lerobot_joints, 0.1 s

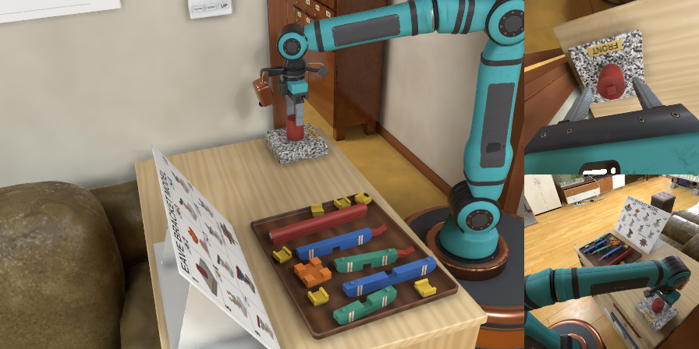R joints 25 -4 103 0 80 -22, 569 -233 111, 0 0 -100, 5 100 0, 72. Camera 1067 1052 764, -24 -82 -53, -95 32 -6
{"j1.pos": 24.6, "j2.pos": -3.5, "j3.pos": 103.4, "j4.pos": -0.1, "j5.pos": 80.0, "j6.pos": -21.7, "grip.pos": 65}

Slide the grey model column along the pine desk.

{"j1.pos": 24.6, "j2.pos": -3.2, "j3.pos": 106.7, "j4.pos": -0.1, "j5.pos": 76.3, "j6.pos": -21.7, "grip.pos": 65}
